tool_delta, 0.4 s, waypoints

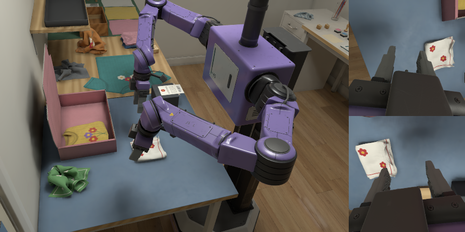R -93 760 955, -8 98 -20, -30 17 94, 67. L -77 724 667, -31 94 13, 7 -11 99, 42. Base. Camera 896, 5 64 76, 100 -7 0

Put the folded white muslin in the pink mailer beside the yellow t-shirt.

R501348555480487501500 L536407486480509518500 B500500500
